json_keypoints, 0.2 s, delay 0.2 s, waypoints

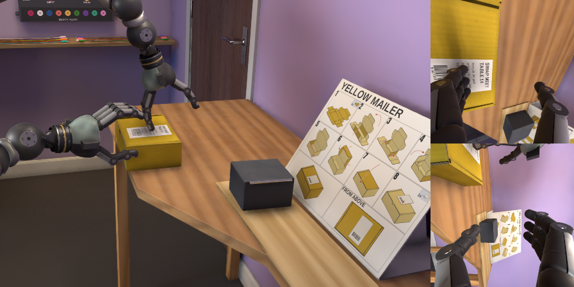R 492 -232 970, 97 22 -8, 8 3 100, 80, tips 0 -50 145, 23 48 147, 0 48 147, -23 47 147. L 636 -24 939, 35 -1 -94, 94 -1 35, 119, tips 0 70 145, 23 -68 147, 0 -67 147, -23 -68 147. Base. Camera 316 -1279 1386, 31 87 -38, 95 -32 5
{"right": {"points": [375.2, -258.0, 980.4, 487.9, -233.2, 920.7, 495.8, -230.1, 1019.8], "thumb": [0.0, -49.6, 145.3], "index": [23.0, 47.7, 146.7], "middle": [0.0, 47.6, 146.8], "ring": [-23.0, 47.2, 147.2]}, "left": {"points": [594.6, -22.3, 1051.1, 701.6, -24.2, 962.8, 570.9, -23.4, 914.4], "thumb": [0.0, 69.6, 145.3], "index": [23.0, -67.7, 147.1], "middle": [0.0, -67.5, 146.9], "ring": [-23.0, -67.6, 146.8]}, "base": [0.0, 0.0, 0.000]}

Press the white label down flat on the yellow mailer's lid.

{"right": {"points": [375.0, -257.5, 980.7, 487.7, -233.4, 920.3, 495.8, -230.1, 1020.4], "thumb": [0.0, -49.5, 145.2], "index": [23.0, 47.2, 146.6]}, "left": {"points": [595.0, -21.6, 1039.1, 701.4, -23.6, 950.4, 571.7, -22.8, 902.6], "thumb": [0.0, 69.8, 145.2], "index": [23.0, -68.0, 147.0], "middle": [0.0, -67.7, 146.8], "ring": [-23.0, -67.4, 147.6]}, "base": [0.4, -0.1, 0.000]}
